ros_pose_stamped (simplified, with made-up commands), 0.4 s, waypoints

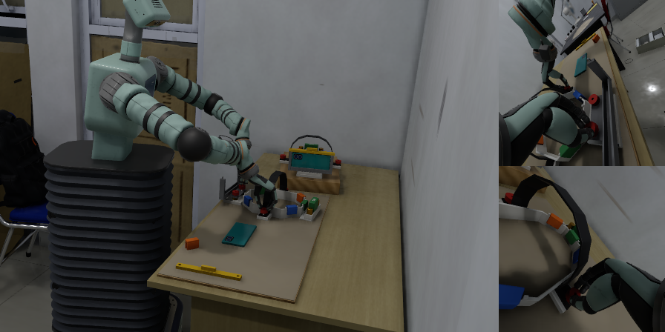R 513 -157 54, 1 0 -100, 99 -12 1, 12, tips 12 28 104, 18 52 105, 3 53 106. L 433 28 71, 0 1 -100, -31 95 1, 9, tips 13 -29 104, 17 -50 105, 3 -51 105. Base. Camera 429 -1715 685, 2 95 -30, 100 0 6
right_pose: {position: {x: 0.5130, y: -0.1575, z: 0.0538}, orientation: {x: 0.748, y: 0.664, z: 0.001, w: 0.004}}
right_gripper: {position: 0.0120}
right_thumb: {thumb_x: 0.0119, thumb_y: 0.0279, thumb_z: 0.1040}
right_index: {index_x: 0.0176, index_y: 0.0519, index_z: 0.1054}
right_middle: {middle_x: 0.0035, middle_y: 0.0531, middle_z: 0.1059}
left_pose: {position: {x: 0.4334, y: 0.0279, z: 0.0709}, orientation: {x: 0.155, y: -0.988, z: -0.006, w: 0.000}}
left_gripper: {position: 0.0091}
left_thumb: {thumb_x: 0.0126, thumb_y: -0.0289, thumb_z: 0.1039}
left_index: {index_x: 0.0175, index_y: -0.0504, index_z: 0.1049}
left_middle: {middle_x: 0.0035, middle_y: -0.0507, middle_z: 0.1052}
base: {forward: 0.0000, left: 0.0000, turn_left: 0.000}

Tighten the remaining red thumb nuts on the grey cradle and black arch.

right_pose: {position: {x: 0.5143, y: -0.1568, z: 0.0529}, orientation: {x: 0.922, y: 0.387, z: 0.001, w: 0.002}}
right_gripper: {position: 0.0113}
right_thumb: {thumb_x: 0.0128, thumb_y: 0.0272, thumb_z: 0.1044}
right_index: {index_x: 0.0175, index_y: 0.0512, index_z: 0.1052}
right_middle: {middle_x: 0.0034, middle_y: 0.0500, middle_z: 0.1047}
left_pose: {position: {x: 0.4363, y: 0.0266, z: 0.0673}, orientation: {x: 0.563, y: -0.827, z: -0.003, w: 0.000}}
left_gripper: {position: 0.0116}
left_thumb: {thumb_x: 0.0124, thumb_y: -0.0270, thumb_z: 0.1044}
left_index: {index_x: 0.0174, index_y: -0.0514, index_z: 0.1050}
left_middle: {middle_x: 0.0035, middle_y: -0.0513, middle_z: 0.1054}
base: {forward: 0.0000, left: -0.0001, turn_left: 0.000}
